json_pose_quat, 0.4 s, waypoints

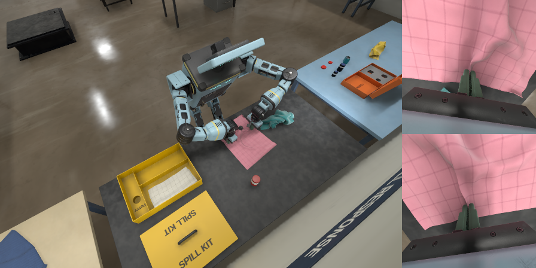R 414 -92 814, -1 0 -100, 100 8 -1, 2. L 412 127 815, -4 0 -100, -100 -7 4, 2. Base. Camera 902 -546 1973, -48 23 -85, 52 85 -6
{"right": {"position": [0.414, -0.092, 0.814], "rotation": [0.004, -0.680, -0.733, 0.002], "gripper": 0.002}, "left": {"position": [0.412, 0.127, 0.815], "rotation": [0.015, 0.731, -0.682, -0.016], "gripper": 0.002}, "base": [0.000, 0.000, 0.000]}

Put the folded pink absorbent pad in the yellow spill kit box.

{"right": {"position": [0.418, -0.095, 0.898], "rotation": [-0.030, -0.698, -0.715, -0.033], "gripper": 0.004}, "left": {"position": [0.416, 0.131, 0.896], "rotation": [-0.030, 0.717, -0.696, 0.028], "gripper": 0.004}, "base": [0.000, -0.001, 0.000]}
